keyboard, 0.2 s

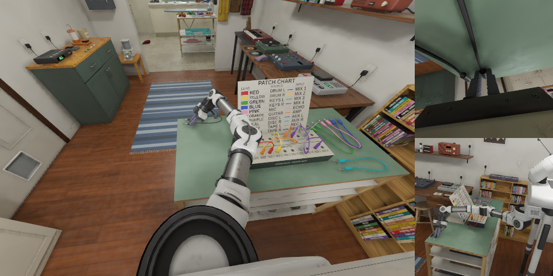R -99 581 646, -64 77 -9, 13 0 -99, 13. Base. Camera 1357, 0 75 66, 100 0 0

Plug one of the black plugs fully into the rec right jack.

> r19 s1 x13
